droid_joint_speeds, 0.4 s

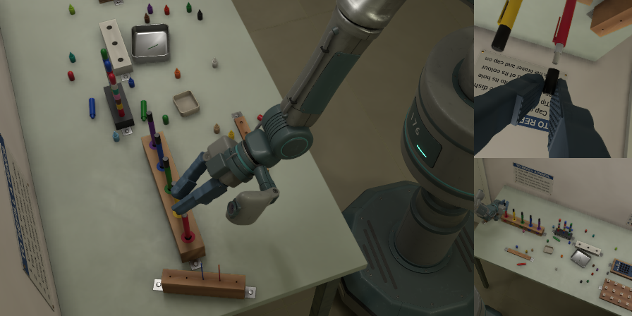R joints -11 42 112 10 -31 -5, 727 117 196, 83 8 -56, -9 100 0, 12. Torso joints 235. Base. Camera 755 701 1217, -13 -54 -83, -97 24 -1

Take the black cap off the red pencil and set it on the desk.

[-0.04, -0.07, 0.20, 0.02, -0.14, 0.01, 1.00, 0.000, 0.000, 0.000, 0.000]
